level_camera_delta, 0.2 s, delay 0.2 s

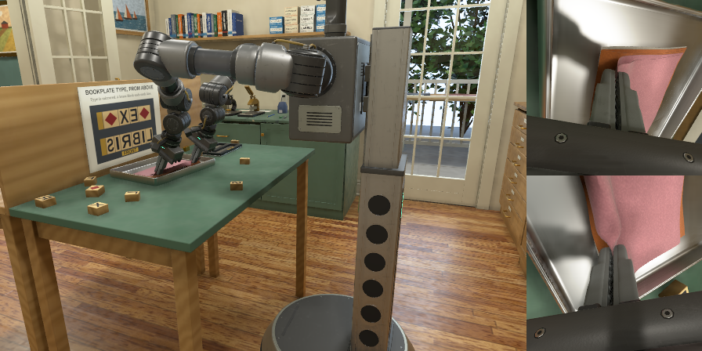R -281 350 1449, -43 87 25, -75 -50 44, 2. L -377 350 1285, -43 86 25, -74 -50 44, 2. Base. Camera 384, 0 28 96, 100 1 0

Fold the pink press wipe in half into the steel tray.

R504497497507500511515 L504497498507500511515 B500500500
